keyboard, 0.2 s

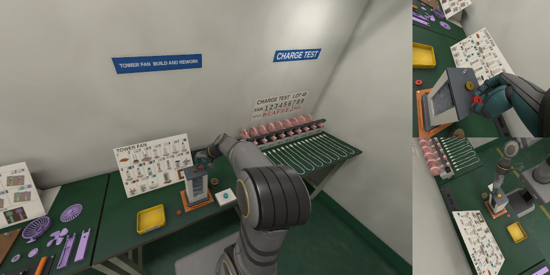R -22 522 455, 0 100 -1, -80 1 60, 13, tips 13 25 104, 20 50 105, 6 52 105. Base. Camera 777, 0 60 80, 100 0 0

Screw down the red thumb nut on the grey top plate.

> d1 w1 e15 x13
